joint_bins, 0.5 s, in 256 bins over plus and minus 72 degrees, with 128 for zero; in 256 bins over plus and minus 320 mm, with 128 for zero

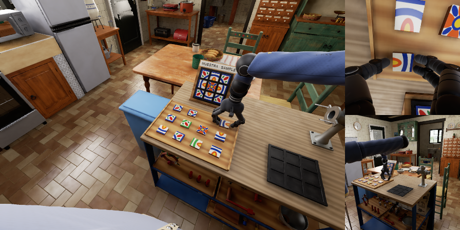R joints 100 18 -110 98 -72 6 77, 750 18 26, 0 1 -100, -6 100 1, 58, tips 0 -42 168, 15 38 167, -15 38 167. Torso joints 648. Base. Camera 129 34 646, 62 33 -71, 46 -89 0

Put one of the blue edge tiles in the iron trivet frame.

127 128 128 127 128 127 128 81 128 128 128 128 129 129 128 129 129 128 128 128 128
